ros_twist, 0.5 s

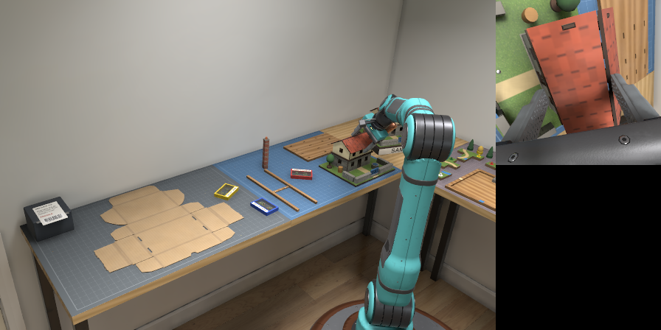R 548 -369 124, 56 0 -83, 83 -1 56, 75. Base. Camera -553 1078 942, 69 -55 -47, -61 -79 3

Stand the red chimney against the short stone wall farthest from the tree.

twist: {linear: {x: -0.020, y: 0.004, z: 0.035}, angular: {x: 0.00, y: 0.00, z: 0.00}}
gripper: {position: 0.040}
cmd_vel: {linear: {x: 0.000, y: 0.000}, angular: {z: 0.000}}
